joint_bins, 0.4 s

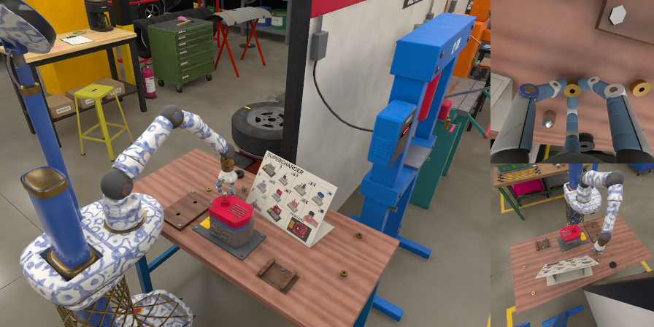R joints -7 59 -24 86 32 41 -103, 579 -79 19, 0 0 -100, 30 95 0, 21, tips 0 -18 146, 17 9 146, -16 9 146. Torso joints 589. Base. Camera -464 -991 1124, 66 51 -55, 61 -79 0

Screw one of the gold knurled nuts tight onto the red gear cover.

131 104 115 135 123 147 122 11 128 128 128 128 128 128 128 128 128 127 128 128 128
